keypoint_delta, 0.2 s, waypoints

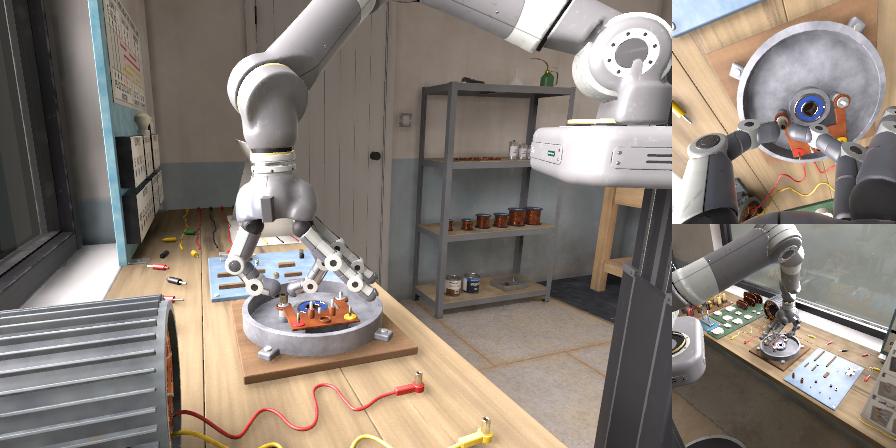R -74 232 565, 6 100 0, 100 -6 -6, 8, tips 0 -17 158, 30 125 157, 0 15 160, -30 123 159. Base. Camera 286, 0 22 98, 100 0 0

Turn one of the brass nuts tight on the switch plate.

R500499499508500500491501501t500504500i500500500m500495499r500501499 B501500500
